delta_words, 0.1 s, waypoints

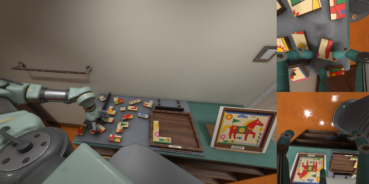R 456 319 -76, 0 100 0, -85 0 52, 142, tips 0 -82 147, 71 41 147, -71 41 147. L -249 572 334, 0 100 -1, 20 -1 -98, 49, tips 0 33 133, 28 -16 133, -28 -16 133. Base. Camera 1418, 0 68 74, 100 0 0

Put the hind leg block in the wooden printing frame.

R right 1 down 1 near 1 tipaway 0 L right 1 up 1 near 1 cw 1 close 1t500500500i500500500m500500500 B491518506
